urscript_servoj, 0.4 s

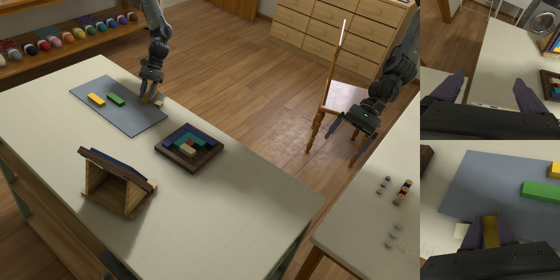R joints -24 52 -67 84 45 -12 -123, 151 -369 37, 65 0 -76, 3 -100 3, 28. L joints -43 67 -1 108 -8 1 -120, 387 403 252, 68 -36 -64, -36 -92 13, 94. Torso joints 786. Base. Camera 1255 179 939, -72 -16 -68, -30 95 10
servoj([-0.4163, 0.9003, -1.1692, 1.4698, 0.7932, -0.2063, -2.1547]) # right
rq_move(178) # right
servoj([-0.7455, 1.1693, -0.0088, 1.8869, -0.1378, 0.0179, -2.0991]) # left
rq_move(0) # left
set_torso([0.786])
set_base([0.000, 0.000, 0.0000])

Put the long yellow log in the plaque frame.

servoj([-0.4465, 1.0263, -1.1725, 1.6911, 0.8209, -0.2809, -2.2277]) # right
rq_move(255) # right
set_base([0.000, 0.000, 0.0002])
